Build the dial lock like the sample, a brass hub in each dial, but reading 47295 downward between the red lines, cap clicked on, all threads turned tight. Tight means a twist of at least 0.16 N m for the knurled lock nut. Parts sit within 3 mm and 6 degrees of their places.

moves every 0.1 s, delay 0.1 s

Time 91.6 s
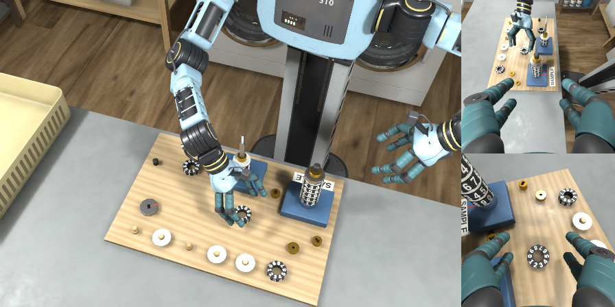C552 R512756405550580467446500416084t519449631i519550631m481550631r481450631e470721498 L586705407437576517527500596072t519544631i519456631m481456631r481544631e665680456

R499506501 L510497498
R499504501
R499503502
R500502502
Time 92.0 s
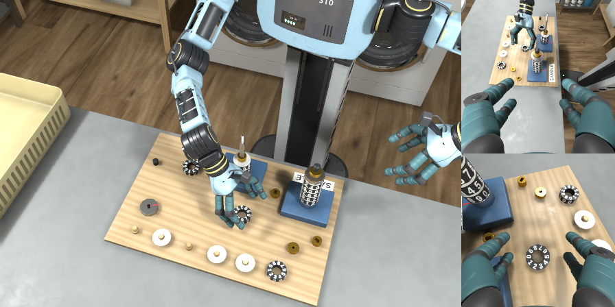C552 R512758405550580467446500416084t519449631i519550631m481550631r481450631e471722498 L590704406437576517526500597072t519544631i519456631m481456631r481544631e666680458

L500499502
hold
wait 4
R499499502 L498499502
hold
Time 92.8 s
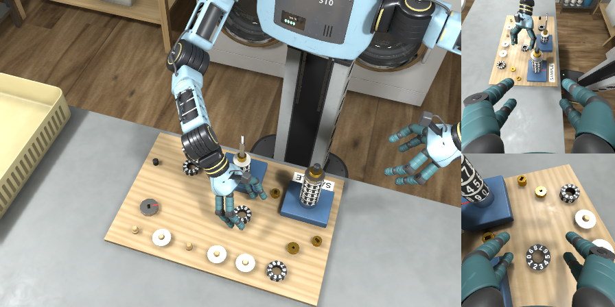C552 R512759405550580467445500416084t519449631i519550631m481550631r481450631e471723499 L590704406437576517526500597072t519544631i519456631m481456631r481544631e666680458

L498499502
hold
hold
R499500501t500502500i500498500m500498500r500501500
R499502501t500513500i500488500m500488500r500511500
